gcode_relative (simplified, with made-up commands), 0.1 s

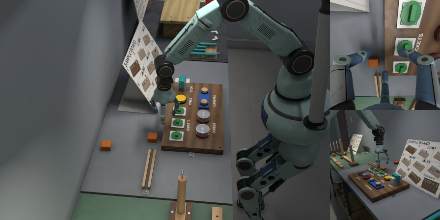R 493 121 845, 0 0 -100, -87 50 0, 70, tips 0 -43 146, 37 21 146, -37 21 146. Base. Camera 352 1432 1982, 8 -76 -64, -99 -11 0

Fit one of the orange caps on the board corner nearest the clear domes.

G91 G1 X11.8 Y16.5 Z-7.6 A0.1 B-0.1 C7.2 S70.2
